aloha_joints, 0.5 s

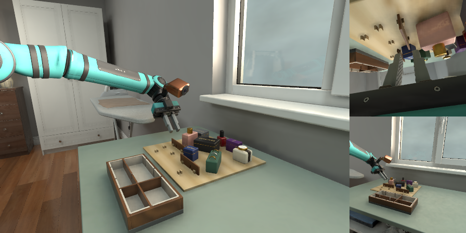R joints -28 28 77 -45 90 112, 861 246 81, 16 -71 -68, 98 22 0, 20. Camera 685 -452 297, 24 94 -23, 97 -26 -3
[-0.487, 0.491, 1.350, -0.782, 1.567, 1.950, 0.18]

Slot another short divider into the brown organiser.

[-0.486, 0.495, 1.370, -0.782, 1.553, 1.965, 0.18]
